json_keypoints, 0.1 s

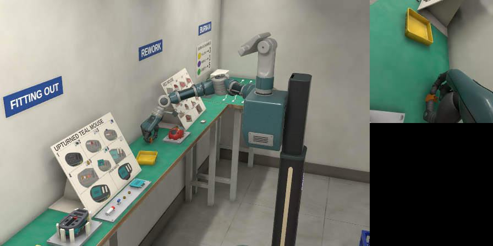R 648 -143 787, 10 -10 -99, 34 94 -6, 4, tips 18 33 106, 19 60 108, 6 45 63, -10 43 56, -22 42 51. Base. Camera -220 1731 1656, 32 -88 -35, -94 -34 1
{"arm": {"points": [635.6, -130.9, 905.7, 644.0, -154.0, 787.6, 652.2, -131.5, 786.2], "thumb": [17.8, 33.2, 105.8], "index": [19.1, 59.8, 108.3], "middle": [6.4, 44.7, 62.9], "ring": [-10.4, 42.6, 55.9], "little": [-22.0, 41.7, 50.9]}, "base": [0.0, 0.0, 0.000]}

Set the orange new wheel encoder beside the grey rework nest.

{"arm": {"points": [635.8, -130.0, 903.0, 644.3, -151.4, 784.8, 651.1, -132.7, 783.6], "thumb": [17.8, 36.2, 103.8], "index": [19.1, 55.8, 106.3], "ring": [-10.6, 42.9, 55.6], "little": [-21.6, 41.7, 50.9]}, "base": [0.1, 0.1, 0.001]}
